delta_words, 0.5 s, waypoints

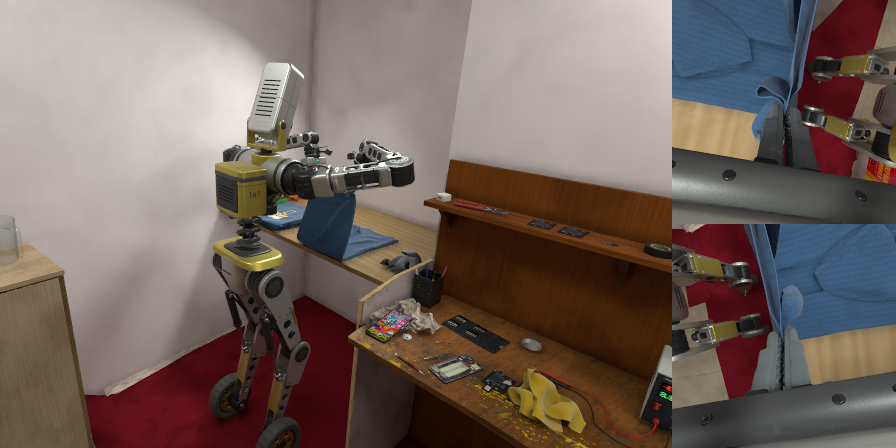R 78 399 1559, -29 94 19, 69 7 72, 4. L -57 400 1689, 20 94 -29, -70 -7 -71, 4. Base. Camera 1492, 2 32 95, 100 -6 0

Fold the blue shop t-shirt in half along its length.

R right 50 down 5 away 48 tipaway 5 tipright 5 close 4 L right 51 down 5 away 49 tipaway 4 tipright 4 open 2
